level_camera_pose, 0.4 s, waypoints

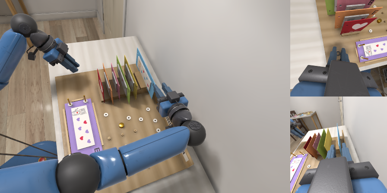R 132 512 394, -32 28 91, 94 -4 35, 24. L -223 582 520, 57 82 0, 0 0 -100, 16. Base. Camera 692, 12 82 56, 99 -14 0
R533628349468528591594496535024 L444645380557582500500500400016 B500500500

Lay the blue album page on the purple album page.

R533635349468527591594496535024 L444652380557582500500500400000
